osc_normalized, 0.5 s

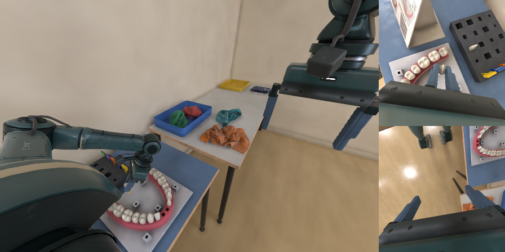R 417 6 493, 0 0 -100, 0 100 0, 110. L 244 451 157, -48 29 -83, 53 85 -1, 17. Base. Camera 103 52 646, 70 49 -52, 58 -82 0

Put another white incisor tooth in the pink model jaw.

[0.000, 0.000, 0.000, 0.000, 0.000, 0.000, -1.00, 0.348, -0.663, 0.001, 0.014, 0.005, 0.428, 0.77, 0.000, 0.000, 0.000]
